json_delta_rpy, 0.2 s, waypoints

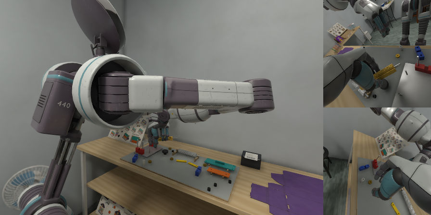R 460 40 176, -1 0 -100, 37 93 0, 29, tips 21 33 153, 30 83 155, 6 82 154. L 667 144 143, 1 1 -100, 51 86 2, 23, tips 22 -37 153, 30 -80 154, 6 -81 155. Camera -242 -659 550, 73 67 -14, 68 -73 4

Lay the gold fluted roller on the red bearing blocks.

{"right": {"position": {"x": -0.3, "y": 0.0, "z": -0.2}, "rotation": {"roll": -0.1, "pitch": 0.0, "yaw": 0.0}, "thumb": {"thumb_x": -0.1, "thumb_y": 0.2, "thumb_z": 0.0}, "index": {"index_x": 0.0, "index_y": 0.5, "index_z": 0.1}, "middle": {"middle_x": 0.0, "middle_y": -0.1, "middle_z": 0.0}}, "left": {"position": {"x": -18.4, "y": 44.2, "z": 14.7}, "rotation": {"roll": -0.7, "pitch": 0.4, "yaw": 14.5}, "grip": 0.07, "thumb": {"thumb_x": 3.0, "thumb_y": -27.8, "thumb_z": -9.9}, "index": {"index_x": -0.8, "index_y": 18.7, "index_z": -6.0}, "middle": {"middle_x": -0.1, "middle_y": 11.1, "middle_z": -4.1}}}
